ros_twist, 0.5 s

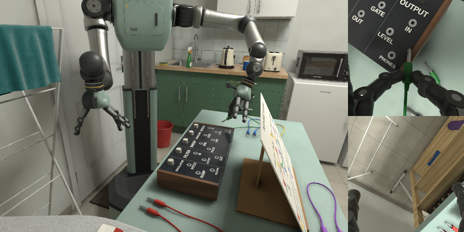R 571 -233 951, 0 -1 -100, 0 100 -1, 126, tips 0 -76 145, 23 103 129, 0 74 147, -23 103 129. L 499 359 922, 10 -46 -88, -97 14 -18, 6, tips 0 15 145, 23 -86 142, 0 -9 146, -23 -88 140. Base. Camera 1321 -180 1281, -89 27 -36, 29 96 1

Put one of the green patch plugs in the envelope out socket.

right_twist: {linear: {x: 0.000, y: 0.000, z: 0.000}, angular: {x: 0.00, y: 0.00, z: 0.00}}
right_gripper: {position: 0.126}
right_thumb: {thumb_x: 0.000, thumb_y: 0.000, thumb_z: 0.000}
right_index: {index_x: 0.000, index_y: 0.000, index_z: 0.000}
right_middle: {middle_x: 0.000, middle_y: 0.000, middle_z: 0.000}
right_ring: {ring_x: 0.000, ring_y: 0.000, ring_z: 0.000}
left_twist: {linear: {x: 0.052, y: -0.077, z: 0.049}, angular: {x: 0.54, y: -0.19, z: -0.81}}
left_gripper: {position: 0.000}
left_thumb: {thumb_x: 0.000, thumb_y: 0.012, thumb_z: 0.006}
left_index: {index_x: 0.000, index_y: -0.002, index_z: -0.002}
left_middle: {middle_x: 0.000, middle_y: -0.018, middle_z: 0.010}
left_ring: {ring_x: 0.000, ring_y: -0.002, ring_z: -0.002}
cmd_vel: {linear: {x: 0.000, y: 0.000}, angular: {z: 0.000}}
